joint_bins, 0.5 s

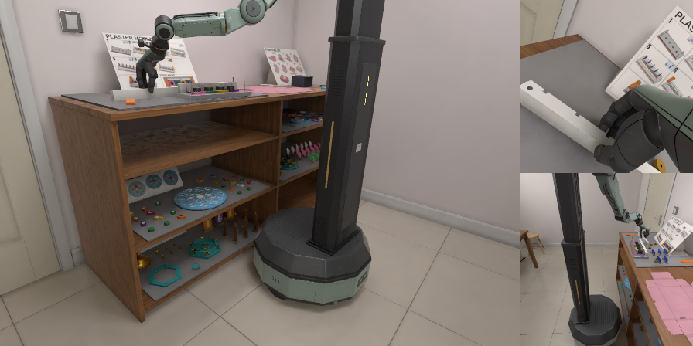R joints -54 36 48 -32 -63 61, 557 511 928, 0 0 -100, 100 4 0, 15, tips 20 39 148, 31 73 150, 8 73 150, -14 50 70. Torso joints 826. Base. Camera -679 1173 1045, 62 -70 -35, -74 -67 2

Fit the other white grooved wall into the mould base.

129 112 185 137 93 105 0 128 128 128 128 128 128 128 128 128 128 129 127 128 128 128 128
